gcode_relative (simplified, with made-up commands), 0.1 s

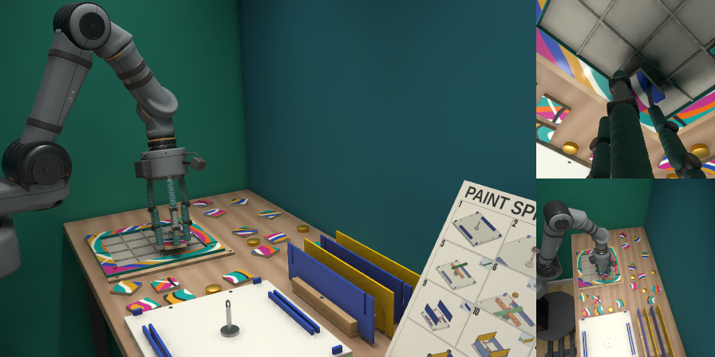R 478 0 51, -3 -24 -97, 13 96 -24, 57. Base. Camera 138 -1195 522, 42 87 -27, 89 -45 -5

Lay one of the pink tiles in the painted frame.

G91 G1 X-0.6 Y1.4 Z-1.4 A-0.1 B-0.1 C1.7 S54.7
